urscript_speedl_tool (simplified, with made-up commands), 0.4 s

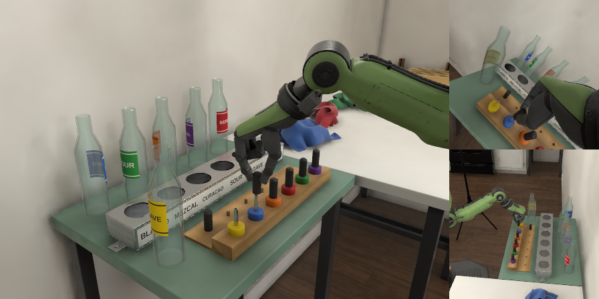R 52 302 610, 0 100 0, -90 0 44, 4, tips 16 32 124, 16 57 125, 6 45 62, -11 43 55. Base. Camera 1237, 0 38 92, 100 1 0

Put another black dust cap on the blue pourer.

speedl(in_tool([-0.001, 0.000, 0.052, 0.00, 0.00, -0.02]), a=5)
rq_move(255)
set_thumb([0.000, 0.000, 0.000])
set_index([0.000, 0.000, 0.000])
set_middle([0.000, 0.000, 0.000])
set_ring([0.000, 0.000, 0.000])
set_base([0.000, 0.000, 0.000])
